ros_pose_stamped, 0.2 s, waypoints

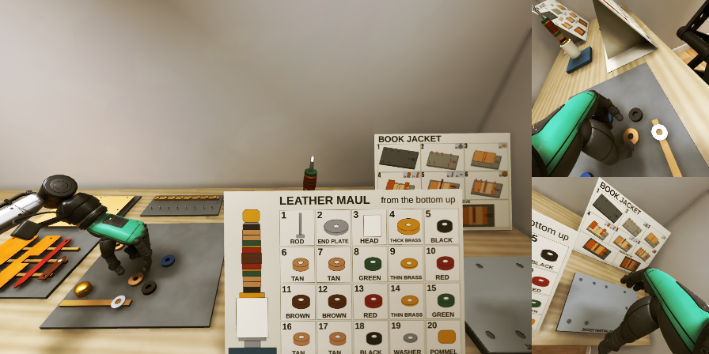R 379 -425 251, 0 0 -100, 97 -26 0, 96, tips 15 -12 123, 21 106 124, 4 106 125, -13 107 122, -28 104 102. L 444 337 51, -18 -3 -98, -23 97 1, 25, tips 15 -19 124, 16 -74 126, 7 -44 74, -10 -40 66, -21 -39 59. Base. Camera 158 7 464, 87 6 -49, 7 -100 -1
right_pose: {position: {x: 0.3785, y: -0.4250, z: 0.2514}, orientation: {x: -0.794, y: -0.608, z: 0.001, w: 0.002}}
right_gripper: {position: 0.0960}
right_thumb: {thumb_x: 0.0150, thumb_y: -0.0120, thumb_z: 0.1231}
right_index: {index_x: 0.0211, index_y: 0.1056, index_z: 0.1242}
right_middle: {middle_x: 0.0039, middle_y: 0.1063, middle_z: 0.1253}
right_ring: {ring_x: -0.0125, ring_y: 0.1067, ring_z: 0.1216}
right_little: {little_x: -0.0281, little_y: 0.1044, little_z: 0.1022}
left_pose: {position: {x: 0.4439, y: 0.3369, z: 0.0513}, orientation: {x: 0.113, y: -0.989, z: 0.006, w: 0.090}}
left_gripper: {position: 0.0245}
left_thumb: {thumb_x: 0.0151, thumb_y: -0.0192, thumb_z: 0.1242}
left_index: {index_x: 0.0155, index_y: -0.0737, index_z: 0.1256}
left_middle: {middle_x: 0.0067, middle_y: -0.0438, middle_z: 0.0736}
left_ring: {ring_x: -0.0096, ring_y: -0.0400, ring_z: 0.0658}
left_little: {little_x: -0.0213, little_y: -0.0388, little_z: 0.0593}
base: {forward: 0.0000, left: 0.0000, turn_left: 0.000}

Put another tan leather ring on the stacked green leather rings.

right_pose: {position: {x: 0.3789, y: -0.4253, z: 0.2512}, orientation: {x: -0.794, y: -0.608, z: 0.001, w: 0.002}}
left_pose: {position: {x: 0.4407, y: 0.3417, z: 0.0430}, orientation: {x: 0.112, y: -0.989, z: 0.006, w: 0.091}}
left_gripper: {position: 0.0244}
left_thumb: {thumb_x: 0.0143, thumb_y: -0.0192, thumb_z: 0.1242}
left_middle: {middle_x: 0.0067, middle_y: -0.0438, middle_z: 0.0737}
left_ring: {ring_x: -0.0096, ring_y: -0.0399, ring_z: 0.0658}
left_little: {little_x: -0.0207, little_y: -0.0390, little_z: 0.0587}
